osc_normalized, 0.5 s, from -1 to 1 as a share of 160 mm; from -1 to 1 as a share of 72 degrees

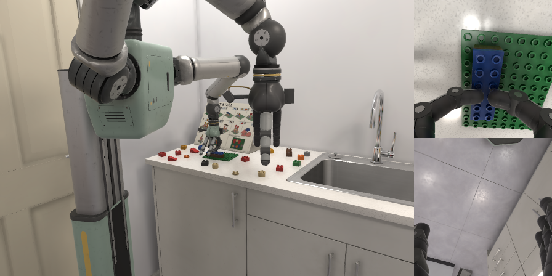R 463 -231 293, 0 0 -100, 0 100 0, 126, tips 0 -75 145, 23 74 147, 0 74 147, -23 74 147. L 172 667 37, 1 0 -100, 35 94 0, 4, tips 0 15 129, 23 -103 129, 0 -7 130, -23 -102 129. Base. Camera 476 -904 468, -21 95 -22, 98 21 -3

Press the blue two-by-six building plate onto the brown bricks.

[-0.001, -0.017, -0.003, 0.000, 0.000, 0.000, -1.00, 0.000, 0.000, 0.000, 0.000, 0.000, 0.000, 0.000, 0.000, 0.000, 0.000, 0.000, 0.000, -0.005, -0.014, -0.095, 0.002, 0.000, 0.000, 0.99, 0.000, -0.014, 0.003, 0.000, 0.000, 0.000, 0.000, 0.009, 0.000, 0.000, 0.000, 0.000, 0.000, 0.000, 0.000]
